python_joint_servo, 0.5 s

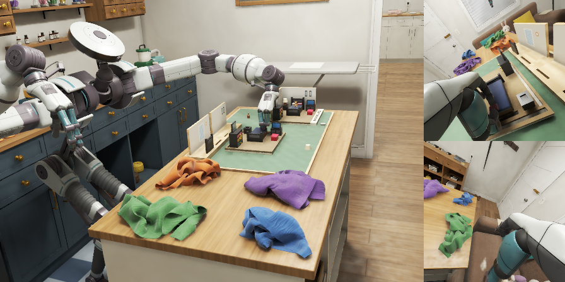R joints 132 99 -60 116 -97 92 -145, 523 -605 300, 1 1 -100, 93 -36 1, 119, tips 21 -14 152, 30 130 154, 6 130 155. L joints 137 53 -106 80 131 -66 -62, 814 292 57, -3 -1 -100, -17 99 0, 3, tips 25 -41 133, 27 -73 135, 9 -55 81. Torso joints 277. Base. Camera 1431 -1428 670, -43 83 -34, 90 44 -7
right.servo_j([2.309, 1.734, -1.046, 2.032, -1.695, 1.613, -2.524])
right.gripper.move(0.119)
right.move_thumb(0.021, -0.014, 0.152)
right.move_index(0.030, 0.130, 0.154)
right.move_middle(0.006, 0.130, 0.155)
left.servo_j([2.399, 0.926, -1.842, 1.404, 2.286, -1.149, -1.090])
left.gripper.move(0.003)
left.move_thumb(0.025, -0.041, 0.133)
left.move_index(0.027, -0.073, 0.135)
left.move_middle(0.009, -0.055, 0.081)
torso.move(0.277)
base.move(0.000, 0.000, 0.000)

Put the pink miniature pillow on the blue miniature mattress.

left.servo_j([2.400, 0.926, -1.841, 1.404, 2.285, -1.152, -1.089])
left.gripper.move(0.004)
left.move_thumb(0.025, -0.039, 0.133)
left.move_index(0.027, -0.074, 0.135)
